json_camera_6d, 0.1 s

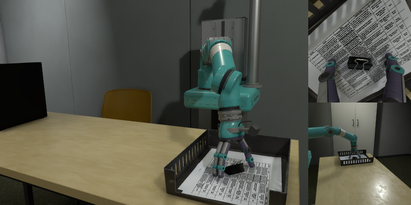R 216 172 686, 10 99 -1, -87 8 -49, 106, tips 0 -62 123, 10 62 123, -10 63 123. Camera 323, -3 -98 -18
{"arm": {"position": [0.216, 0.172, 0.686], "rotation": [0.487, -0.061, -0.871, -0.867, 0.085, -0.490], "gripper": 0.106, "thumb": [0.000, -0.062, 0.123], "index": [0.010, 0.062, 0.123], "middle": [-0.010, 0.063, 0.123]}}

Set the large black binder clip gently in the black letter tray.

{"arm": {"position": [0.215, 0.168, 0.686], "rotation": [0.487, -0.061, -0.871, -0.867, 0.085, -0.490], "gripper": 0.106, "thumb": [0.000, -0.064, 0.122], "index": [0.010, 0.062, 0.123], "middle": [-0.010, 0.063, 0.123]}}
